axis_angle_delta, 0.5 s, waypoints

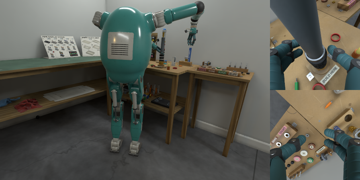R 438 -551 1020, -1 0 -100, 94 33 -1, 36, tips 0 -27 145, 12 26 147, -12 26 147. L 358 -271 926, 36 -75 -55, -93 -29 -22, 50, tips 0 34 146, 12 -33 147, -12 -33 147. Base. Camera -1286 -305 1074, 93 17 -32, 19 -98 3

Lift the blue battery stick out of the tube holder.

right position: 0.0 0.0 0.0; gripper: 3.5; thumb: 0.0 0.1 -0.1; index: 0.0 0.1 0.0; middle: 0.0 0.0 0.0
left position: 0.1 18.8 2.9; rotation: 0.91 0.21 -0.35 12.7; gripper: 5.0; thumb: 0.0 0.0 0.0; index: 0.0 0.0 0.0; middle: 0.0 0.0 0.0
base: 0.0 0.0 0.0
